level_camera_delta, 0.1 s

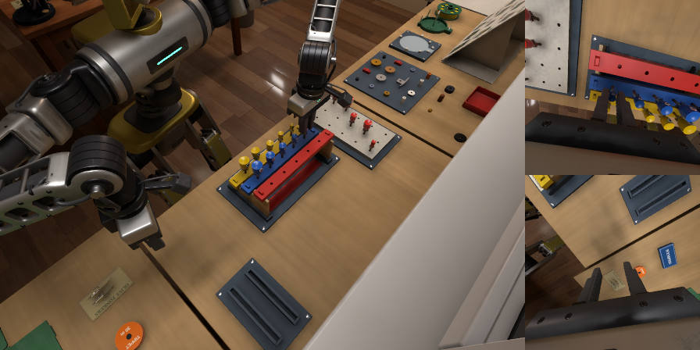R -209 504 215, 0 100 0, 47 0 -88, 40. L 103 593 550, 1 100 0, -70 1 -71, 15. Base. Camera 1527, -2 83 56, 100 2 0

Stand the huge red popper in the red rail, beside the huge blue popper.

R500500500 L501485500500500500506 B500500500
